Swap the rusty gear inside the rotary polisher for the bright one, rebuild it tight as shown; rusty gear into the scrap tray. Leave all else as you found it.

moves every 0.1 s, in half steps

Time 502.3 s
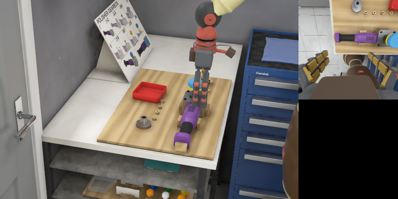C528 R546686611500600500517500598132e630555616

R503496502
B503501500
B511503500
B519505500
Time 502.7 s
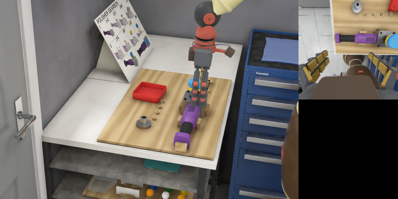C528 R544685611500600500517500598132e628555616

B523506500
R497500501 B520505500
B511503500
hold
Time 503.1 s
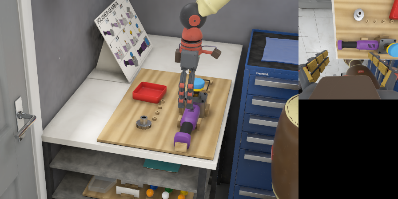C528 R535686610501600500517500598132e621555615

hold
hold
hold
hold
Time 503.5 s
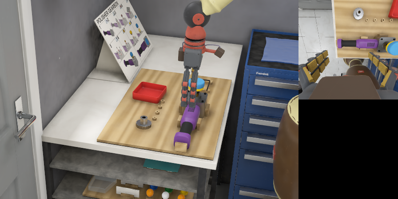C528 R537686610500600500517500598132e621555615

hold
hold
hold
R505496510500500500460
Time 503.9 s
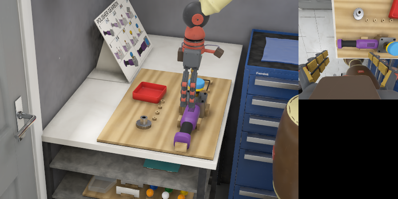C528 R537686610500600500517500598132e621555615

R505496522500500500460
R509492546500500500460
R514486568
R520482591500500500460
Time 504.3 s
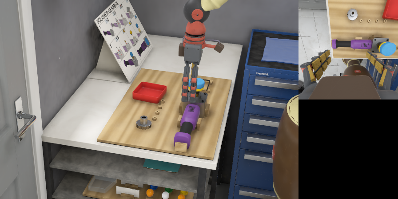C528 R538684620500600500517500598118e622554618

R524482608500500500460
R524486619
R524492622
R523500617
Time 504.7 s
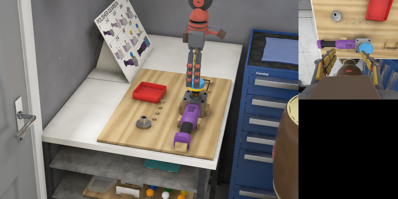C528 R543682644500600499517501598085e626553624

R522506604
R517514582
R515518559
R509516534
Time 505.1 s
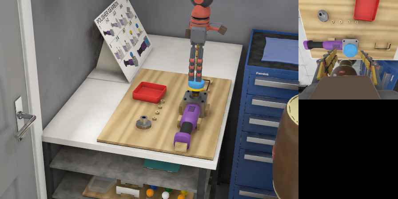C528 R545686659500600499517501598082e624555630

R505510518
hold
hold
hold
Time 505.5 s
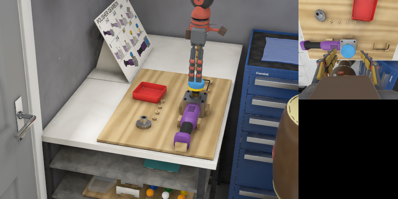C528 R546687660500600500517500598082e624555631

R503498499
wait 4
R504494500
hold
hold
